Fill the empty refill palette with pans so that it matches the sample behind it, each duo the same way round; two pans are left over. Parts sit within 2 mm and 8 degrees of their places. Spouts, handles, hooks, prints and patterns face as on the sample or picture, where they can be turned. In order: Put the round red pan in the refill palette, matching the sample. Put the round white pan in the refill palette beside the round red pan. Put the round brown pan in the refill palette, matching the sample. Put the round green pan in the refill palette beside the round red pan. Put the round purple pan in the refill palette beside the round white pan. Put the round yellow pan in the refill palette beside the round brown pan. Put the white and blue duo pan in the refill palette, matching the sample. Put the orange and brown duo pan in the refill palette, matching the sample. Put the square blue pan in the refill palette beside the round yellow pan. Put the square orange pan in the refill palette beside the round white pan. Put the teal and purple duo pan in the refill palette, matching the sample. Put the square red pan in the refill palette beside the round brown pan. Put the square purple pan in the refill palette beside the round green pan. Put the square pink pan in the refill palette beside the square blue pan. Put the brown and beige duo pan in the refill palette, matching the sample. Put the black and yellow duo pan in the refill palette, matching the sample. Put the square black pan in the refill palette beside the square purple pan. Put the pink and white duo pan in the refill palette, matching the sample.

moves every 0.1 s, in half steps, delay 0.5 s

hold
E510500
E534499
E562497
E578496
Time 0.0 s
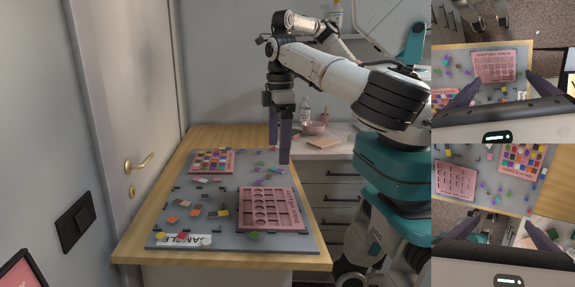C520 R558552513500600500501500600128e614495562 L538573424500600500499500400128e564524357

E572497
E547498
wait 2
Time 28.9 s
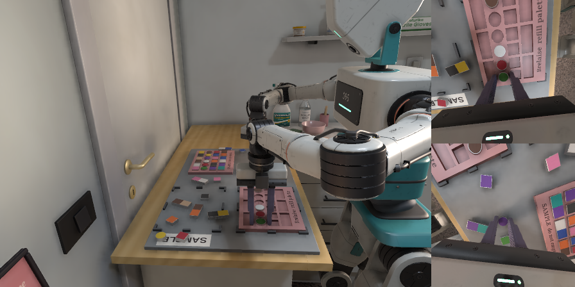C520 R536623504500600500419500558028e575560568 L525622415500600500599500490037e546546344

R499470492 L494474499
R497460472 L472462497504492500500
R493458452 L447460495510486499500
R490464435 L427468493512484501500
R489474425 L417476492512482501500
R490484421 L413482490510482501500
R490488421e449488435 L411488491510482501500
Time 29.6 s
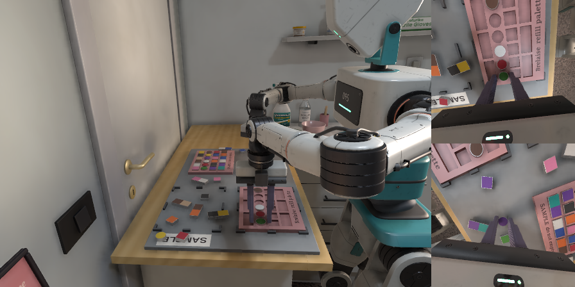C520 R536619503500600500419500559028e573558566 L523618415500600500600500491038e547544343

R490492421 L411492491510484501500e488498519
R488494419 L409494491510484503500
R488498419 L409494493511482505500
R488500421 L409498491510482503500
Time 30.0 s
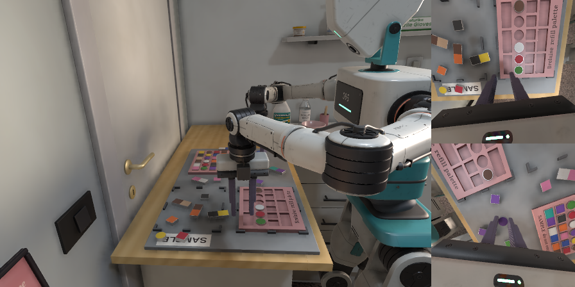C520 R534612490500600500419500558028e564557558 L509612414500600508600500502038e547543343

R488502421 L409500491511482505500
R490506419 L409502491511482505500
R490510421 L411506491511482505500
R489516427 L417510492509484505500
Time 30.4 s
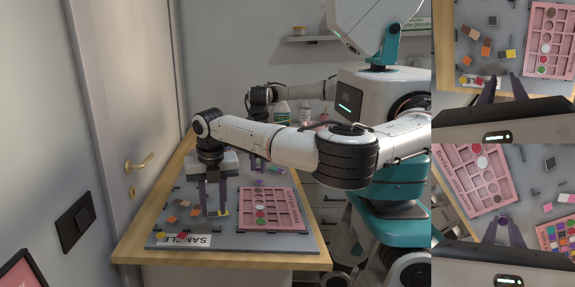C520 R532610472501600500419500558028e553555543 L489610411498599516599499515038e544543348

R493524444 L435516494509484505500
R497528468 L458522498509484505500
R497526486 L480524498505490506500
R500522496 L492520501
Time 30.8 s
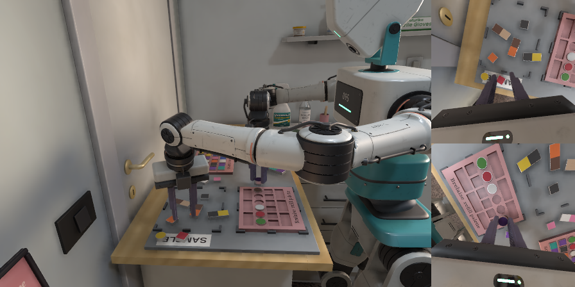C520 R529611452501600500419500558028e546555522 L467609409493597525595499530038e538546360

R500514500 L498514500
R500508502 L500510500
R500504502
hold
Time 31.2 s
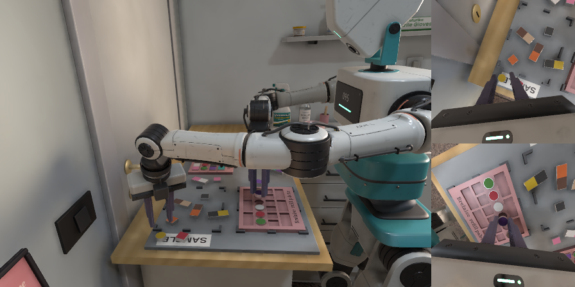C520 R528616442500600500419500559028e545557514 L455613408488595530592499540038e535549367

hold
R500504500 L500510498
R500506502 L500520498
R500508500 L500526498
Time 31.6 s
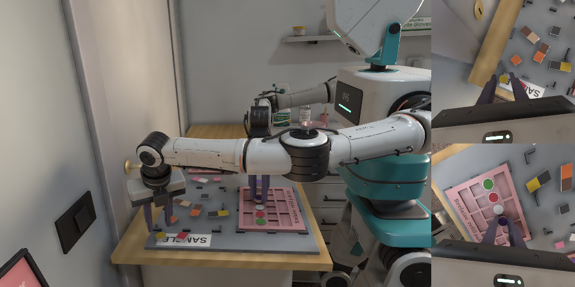C520 R528619441500600500419500558028e546559514 L454616408486594530591500541038e536550366

R500510500 L500522500
R500510500 L502516500
R500508500 L500510500
R500506500 L500506498
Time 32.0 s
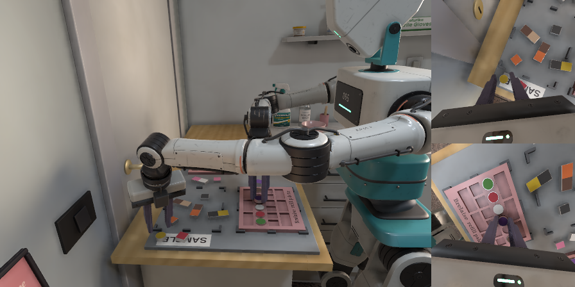C520 R528620441500600500419500558028e546559514 L454617408486594530591500541038e536551366

hold
hold
hold
R500500500
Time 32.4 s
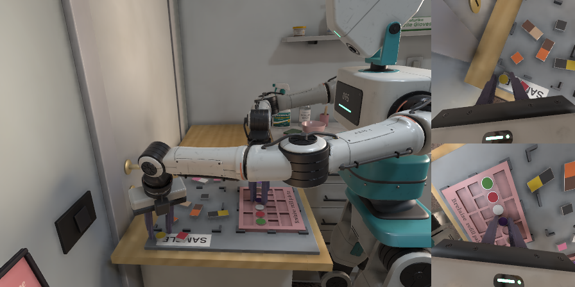C520 R528622442500600500419500558028e546560514 L455622408486594530591500541038e536553367

hold
hold
hold
R500500500500500500510 L500500500500500500486
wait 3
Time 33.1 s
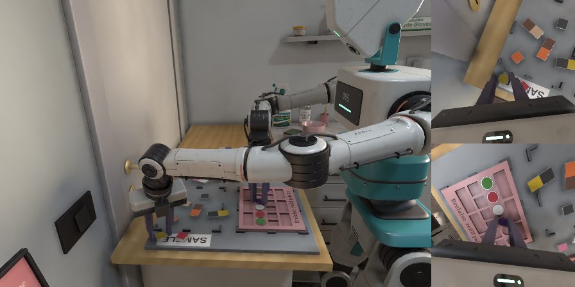C520 R528622442500600500419500558028e546561514 L455623407486594530591500541038e536553367

hold
L500500500500500500495
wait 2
R498488504 L502486502
R497474512 L507470505
R493468535500510500500 L523462514500506500500
R491470557500520500536 L543464524500510498500
R486474580500536500500 L553470531500512498500
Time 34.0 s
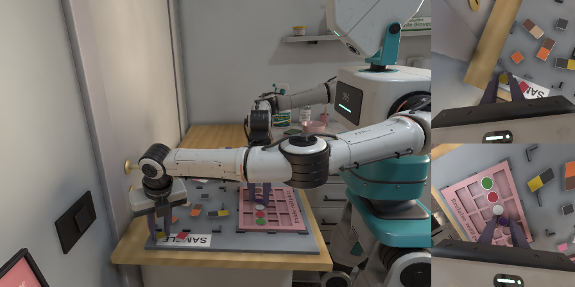C520 R528622442500600500419500558038e546561514 L455623407486594530591500541027e536553367

R483478596502550500500 L556478535500512500500
R482484602502560500500 L558484535500512500500
R482488600500566500500 L560488534502512498500
R482490600500568500500e534494577 L560490536502512498500
